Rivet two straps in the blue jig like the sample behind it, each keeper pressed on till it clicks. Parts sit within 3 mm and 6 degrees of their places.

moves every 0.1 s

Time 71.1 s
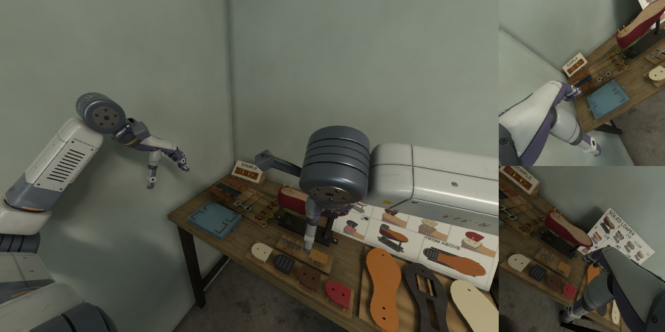C527 R537571319500600500554500584096t515488623i521606624m504606625r487607622l472604602e599528263 L443565364500600500446500416096t515512623i521394624m504394625r487393622l472396602e385572303 E533527

hold
E503509
E511530
E519551
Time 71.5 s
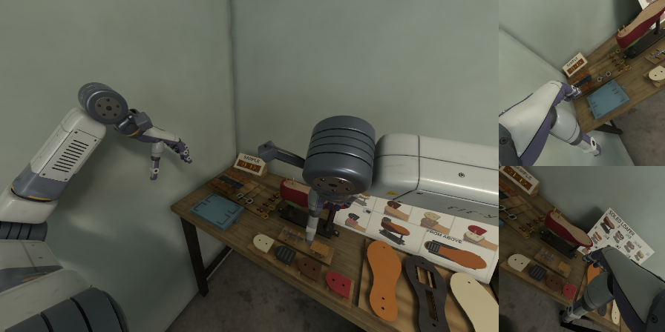C531 R540570319500600500556500583096t515488623i521606624m504606625r487607622l472604602e600527261 L446564365500600500444500417096t515512623i521394624m504394625r487393622l472396602e386570306 E534531

E522558
E516544
hold
hold
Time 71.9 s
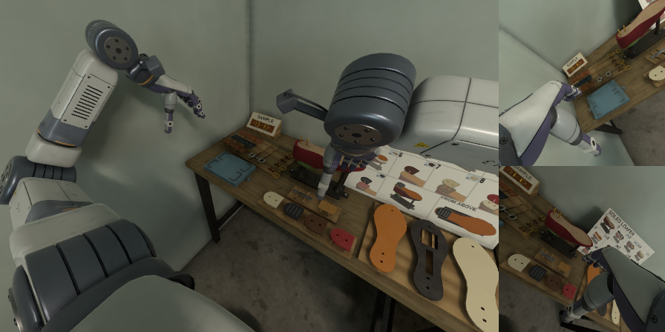C541 R546565318500600500562500579096t515488623i521606624m504606625r487607622l472604602e602523256 L456559371500600500438500421096t515512623i521394624m504394625r487393622l472396602e392566316 E538541

hold
hold
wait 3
B500502494
B500507482
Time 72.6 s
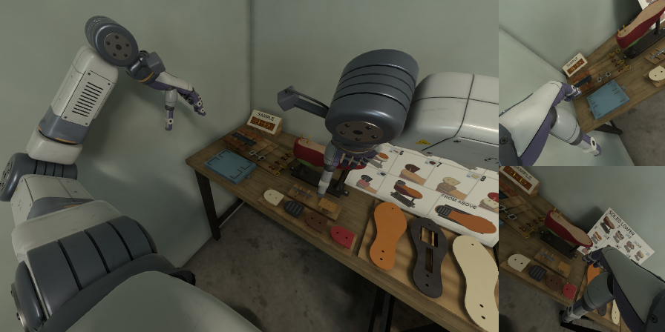C542 R546565318500600500562500579096t515488623i521606624m504606625r487607622l472604602e602523256 L456559371500600500438500421096t515512623i521394624m504394625r487393622l472396602e392566316 E538542

B500513467
B499518454
B499522443
B498526434
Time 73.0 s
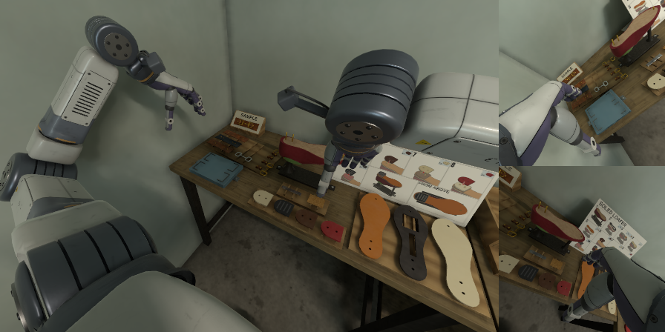C542 R546565318500600500562500579096t515488623i521606624m504606625r487607622l472604602e602523256 L456559371500600500438500421096t515512623i521394624m504394625r487393622l472396602e392566316 E538542

B496528428
B495528426
B494527424
B492525427
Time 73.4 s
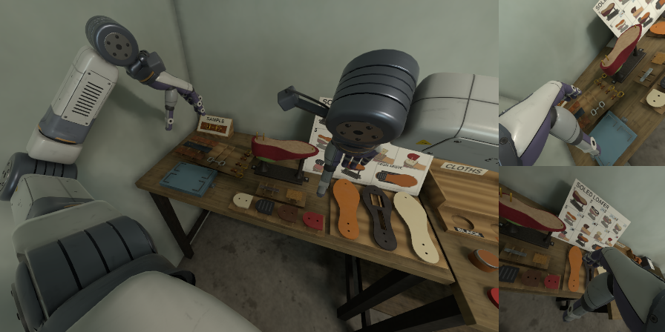C542 R546565318500600500562500579096t515488623i521606624m504606625r487607622l472604602e602523255 L456559371500600500438499421096t515512623i521394624m504394625r487393622l472396602e393566316 E538542

B491522432
B492519441
B493515451
B494511462
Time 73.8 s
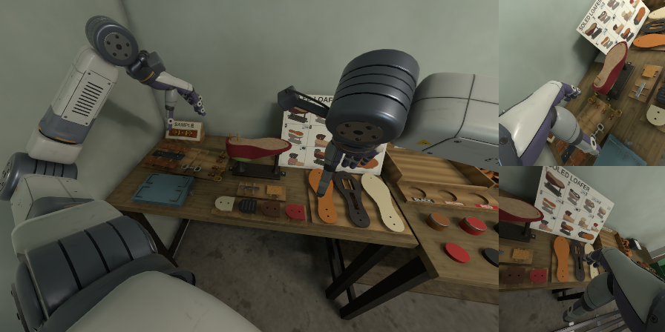C542 R546565318500600500562500579096t515488623i521606624m504606625r487607622l472604602e602523256 L456559371500600500438499421096t515512623i521394624m504394625r487393622l472396602e392566316 E538542

B496506476
hold
hold
hold
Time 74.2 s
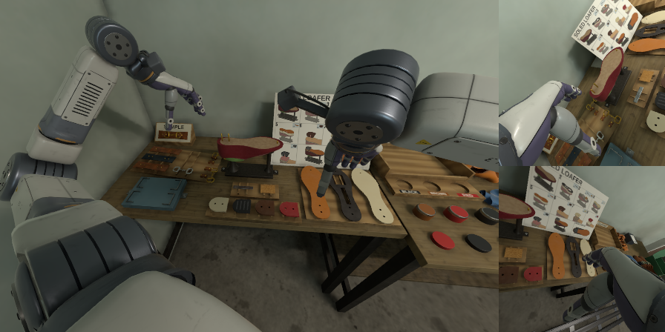C542 R546565318500600500562500579096t515488623i521606624m504606625r487607622l472604602e602523256 L456559371500600500438500421096t515512623i521394624m504394625r487393622l472396602e392566316 E538542

hold
hold
hold
Lm500501500
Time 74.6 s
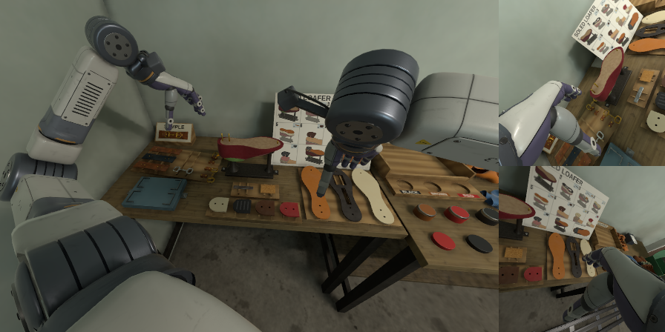C542 R546565318500600500562500578096t515488623i521606624m504606625r487607622l472604602e602523256 L456559371500600500438500421096t515512623i521394624m504394625r487393622l472396602e392566316 E538542

Li498500500m500515500r500508501l500501501
Li496500500m500547485r500538496l502520507
Li495500500m501555465r502563471l505552498
Lm502542453r502554450l507562471
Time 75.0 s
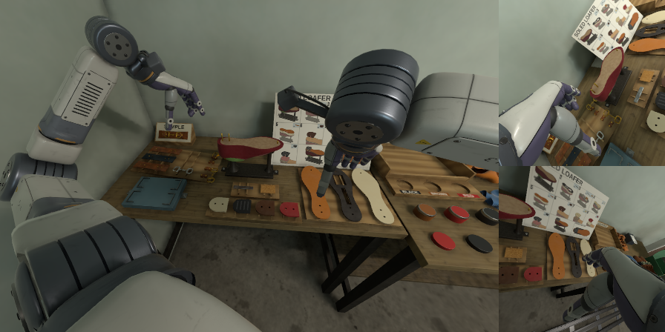C542 R546565318500600500562500579096t515488623i521606624m504606625r487607622l472604602e602523256 L456559371500600500438500421080t515512623i517394624m504439611r487433616l474420609e392566316 E538542

Li498500500m502518464r502527451l505541452
Lr501505473l502514464
Ll500500482
Lr500499497
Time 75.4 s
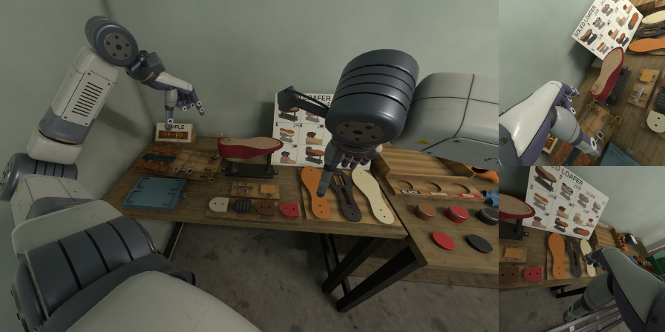C542 R546565318500600500562500579096t515488623i521606624m504606625r487607622l472604602e602523256 L456559371500600500438500421072t515512623i516395624m506457575r490460568l478462563e392566316 E538542

L496503501500499500500t500489501i500511501l501499496
L490508504500498500500r500500499
L480517508500496499500t500487501i500513500
L470525512499493499500t500490496i499513489
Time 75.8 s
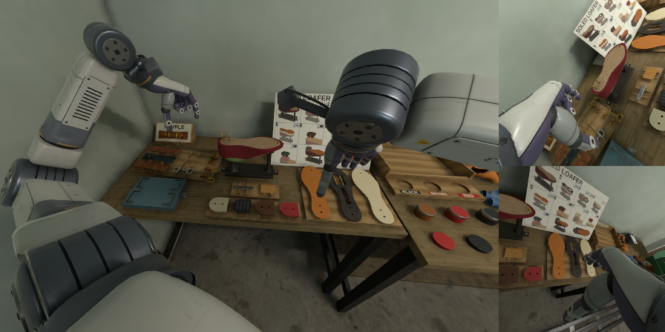C542 R546565318500600500562500579096t515488623i521606624m504606625r487607622l472604602e602523256 L452563372500600500441500420054t515501624i516407625m506457575r490460566l479461559e392570314 E538542

L463531514499492499500t500489490i500514484
L460533515500491499500t501487483i501511484
L460534516500491499500i501503493
L459534516499491499500i501503498e498522480
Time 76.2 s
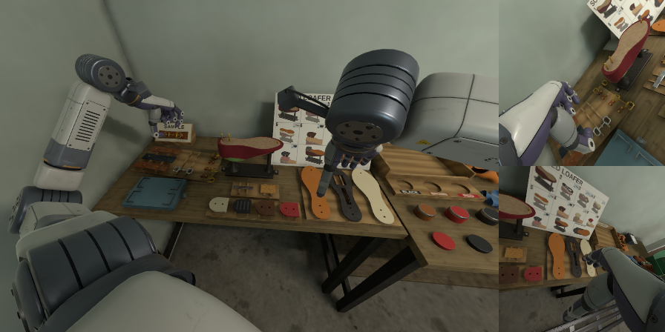C542 R546565318500600500562500579096t515488623i521606624m504606625r487607622l472604602e602523256 L437576379503600499451500413031t516485610i516423608m506457575r490460566l479461559e392583307 E538542

L459534516499491499500t499498500e498518481
L458534516500490499500t500490499i502511496m500500497r500499498l500500498e500517483
L459534516500490499500t500496499i500505498m500500499r500500499l500501500e501516486
L459535516500491499500t501489496i501509497m500500497r500500497l500500498e501513488
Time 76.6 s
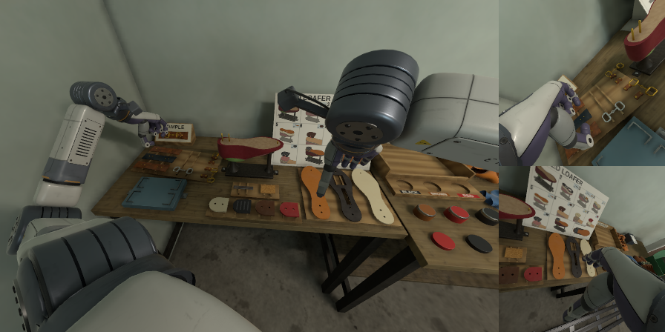C542 R546565318500600500562500579096t515488623i521606624m504606625r487607622l472604602e602523256 L420590385505600498463500407020t516478607i517430606m506457573r490460565l479461558e392590300 E538542

L459535516500491499500t500504499i499494502m500500501r500500501l500500501e501510490
L459534516500491499500
L463533514500491499500m500500502
L470531511500492499500
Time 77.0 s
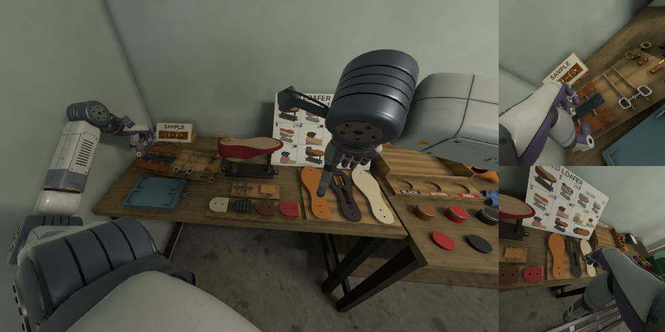C542 R546565318500600500562500579096t515488623i521606624m504606625r487607622l472604602e602523256 L403605392508600498475500403026t516481606i517425608m506457574r490460566l478461559e392593297 E538542

L479528508500494499500
L488526505
L494524503
L498521501
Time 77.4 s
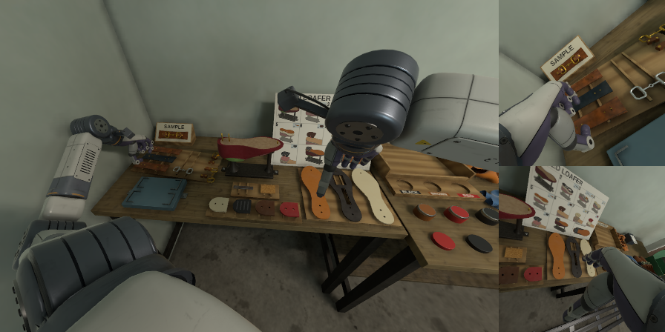C542 R546565318500600500562500579096t515488623i521606624m504606625r487607622l472604602e602523256 L397616394509600498480500402027t516482606i516424608m506457574r490460566l478461559e394596296 E538542

L499514500
L500507500
hold
hold
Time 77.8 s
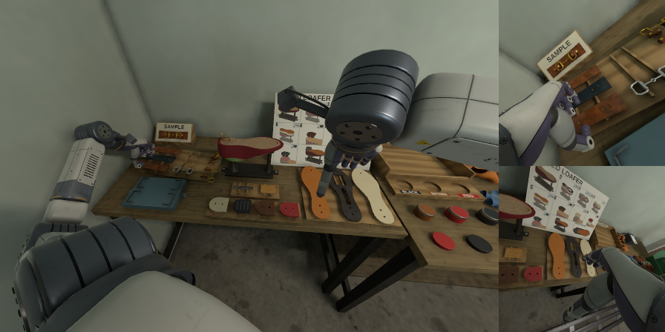C542 R546565318500600500562500579096t515488623i521606624m504606625r487607622l472604602e602523256 L397620395509600498480500402027t516482606i516424608m506457574r490460566l478461559e394598295 E538542

hold
L503506500
L505513500
L504515500
L502513500
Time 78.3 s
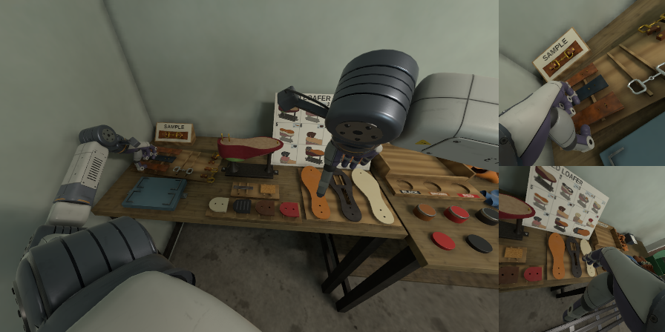C542 R546565318500600500562500579096t515488623i521606624m504606625r487607622l472604602e602523256 L398624395509600498480500402027t516482606i516424608m506457574r490460566l478461559e395599294 E538542

L501511499
L500510500
L500506500
hold
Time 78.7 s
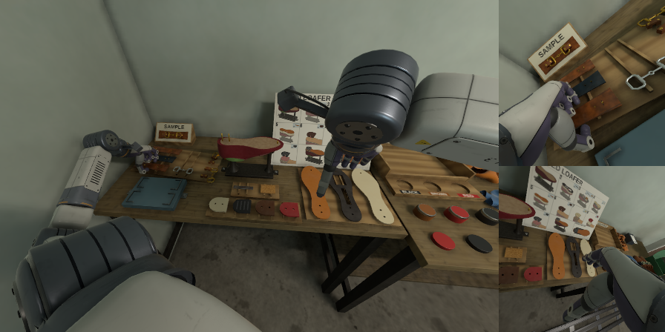C542 R546565318500600500562500579096t515488623i521606624m504606625r487607622l472604602e602523256 L399628394509600498480500402027t516482606i516424608m506457574r490460566l478461559e396601294 E538542

L500500500
Lt500495500i500505500
hold
Li501505500
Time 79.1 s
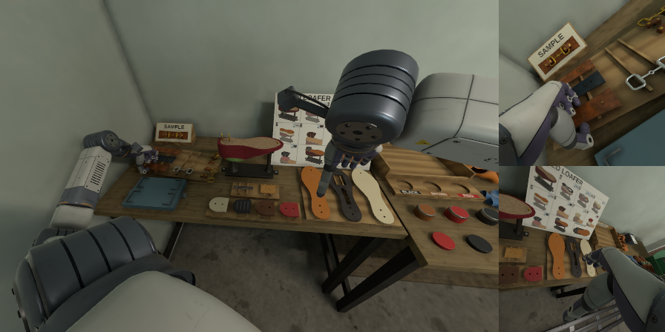C542 R546565318500600500562500579096t515488623i521606624m504606625r487607622l472604602e602523256 L398628394509600498480500402020t516478606i517429608m506457574r490460566l478461559e396601294 E538542

Lt501498500i501505500
hold
Lt500502500i500501500
Lt499498499i500503498m500500498r500500499l500500499
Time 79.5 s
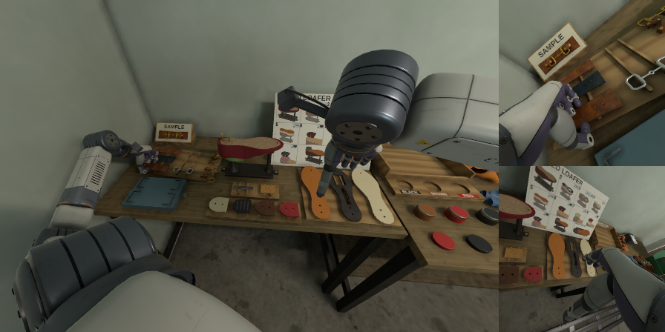C542 R546565318500600500562500579096t515488623i521606624m504606625r487607622l472604602e602523256 L398628394509600498480500402020t517479607i517431608m506457574r490460566l478461559e396601294 E538542

Lt500495498i501506497m500500497r500500497l501500497
Lt500492498i501509497m500500497
Lt501492498m500500497r500500497
Lm500500497r500500497l501500498
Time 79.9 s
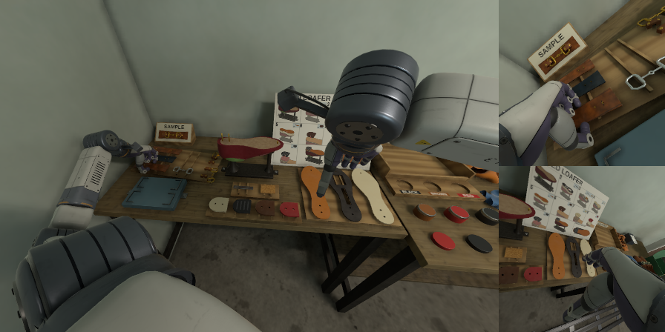C542 R546565318500600500562500579096t515488623i521606624m504606625r487607622l472604602e602523256 L398628394509600498480500402019t517478607i517431608m506457570r490460563l479461556e396601294 E538542

Lm500500497l501500498
Lt500492497m500500497r500500497l500500498
Lm500500497r500500497l500500498
L500497500
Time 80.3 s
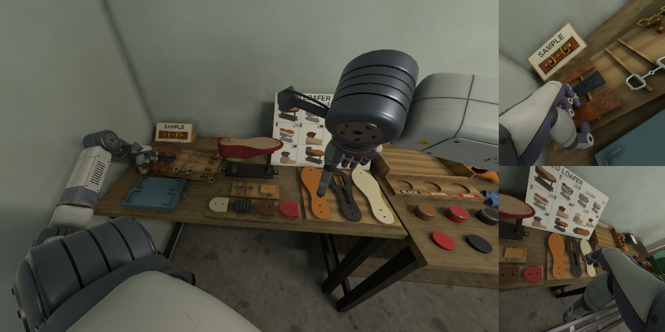C542 R546565318500600500562500579096t515488623i521606624m504606625r487607622l472604602e602523256 L398628394509600498480500402019t517478607i517431608m506457566r490460559l479461554e396601294 E538542

L500489500m500500497r500499497l500499498
L503479497
L507471490500499500500
L515473479500498500500m500499499r500499499l500499499
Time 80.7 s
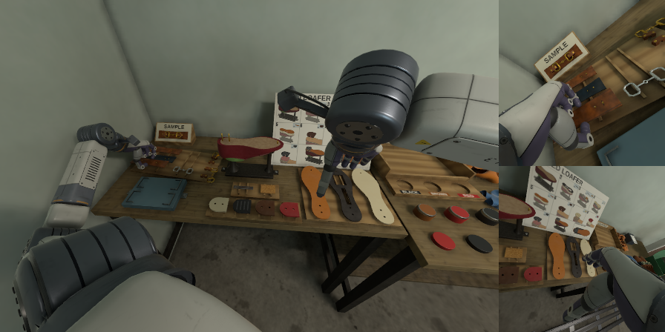C542 R546565318500600500562500579096t515488623i521606624m504606625r487607622l472604602e602523256 L400619392509600499481500402019t517478607i517431608m506457564r490459557l479460552e395600293 E538542

L523485467500496500500e498510475
L528496460499495500500
L529500458499495500500m500499499r499499499l500499499
L526502463500496500500
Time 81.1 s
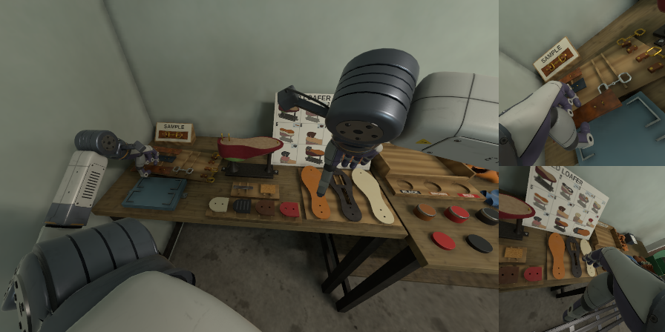C542 R546565318500600500562500578096t515488623i521606624m504606625r487607622l472604602e602522256 L411616376508600499488500401020t517478607i517431608m506455563r490458556l478458551e395605282 E538542

L521505471499497500500
L514508481499498499500
L508512490
L503512496
